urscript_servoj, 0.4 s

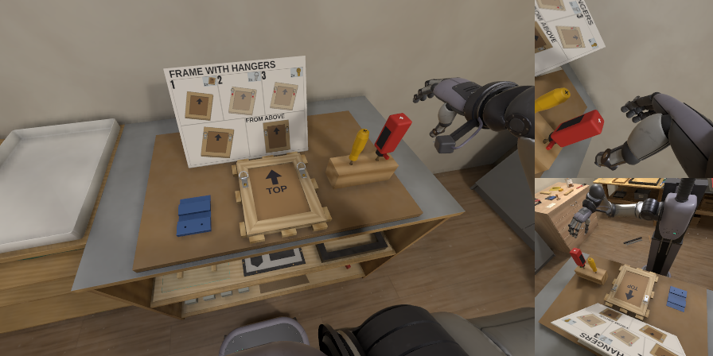R joints 151 106 70 122 -113 -76 11, 423 -416 309, 39 -27 -88, 92 1 40, 68, tips 12 -1 104, 18 80 105, 4 80 105, -10 80 102. Torso joints 763. Base. Head -12 52. Camera 123 -18 579, 60 -13 -79, -21 -98 0
servoj([2.6299, 1.8545, 1.2228, 2.1280, -1.9781, -1.3308, 0.1846])
rq_move(39)
set_thumb([0.012, -0.001, 0.104])
set_index([0.018, 0.080, 0.105])
set_middle([0.004, 0.080, 0.105])
set_ring([-0.010, 0.080, 0.102])
set_torso([0.763])
set_base([0.000, 0.000, 0.0000])
set_head([-0.2084, 0.9060])

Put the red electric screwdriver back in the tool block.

servoj([2.6285, 1.8490, 1.2191, 2.1228, -1.9789, -1.3261, 0.1868])
rq_move(38)
set_thumb([0.013, -0.001, 0.104])
set_middle([0.004, 0.081, 0.105])
set_base([0.000, 0.000, 0.0002])
